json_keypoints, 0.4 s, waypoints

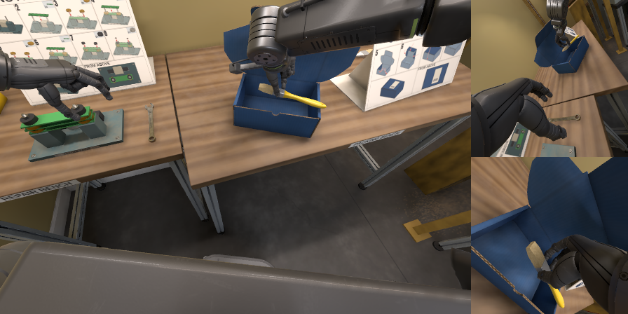R 566 -64 129, -3 -32 -95, 100 -9 -1, 14, tips 15 24 104, 22 51 105, 1 50 104, -9 36 47, -18 35 42. L 393 336 193, 13 -11 -98, -76 63 -18, 60, tips 12 -3 105, 20 -75 106, 5 -76 106, -8 -34 55, -18 -33 50. Base. Head 6 57. Camera 122 10 467, 53 5 -84, 10 -99 0
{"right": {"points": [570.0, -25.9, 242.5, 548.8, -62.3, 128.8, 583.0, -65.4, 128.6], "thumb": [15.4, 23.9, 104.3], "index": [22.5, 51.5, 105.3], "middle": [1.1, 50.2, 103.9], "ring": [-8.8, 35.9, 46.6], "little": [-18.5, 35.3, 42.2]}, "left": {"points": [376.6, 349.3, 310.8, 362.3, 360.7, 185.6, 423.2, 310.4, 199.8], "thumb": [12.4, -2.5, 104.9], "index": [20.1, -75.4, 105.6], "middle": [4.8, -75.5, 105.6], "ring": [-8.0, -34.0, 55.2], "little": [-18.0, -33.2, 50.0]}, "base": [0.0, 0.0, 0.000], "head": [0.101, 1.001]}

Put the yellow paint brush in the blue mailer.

{"right": {"points": [576.3, 7.0, 163.9, 562.3, -29.0, 49.8, 582.5, -31.2, 49.8], "thumb": [18.2, 58.7, 86.6], "index": [17.3, 34.2, 98.1], "middle": [4.3, 38.0, 98.0], "ring": [-8.5, 35.7, 46.8], "little": [-18.0, 34.5, 42.7]}, "left": {"points": [376.6, 348.3, 310.9, 362.3, 359.8, 185.7, 423.2, 309.5, 199.9], "thumb": [12.5, -3.1, 104.6], "index": [20.1, -75.5, 105.6], "middle": [4.8, -75.7, 105.6], "ring": [-8.0, -33.9, 54.7], "little": [-17.9, -33.2, 49.4]}, "base": [0.1, 0.0, 0.000]}
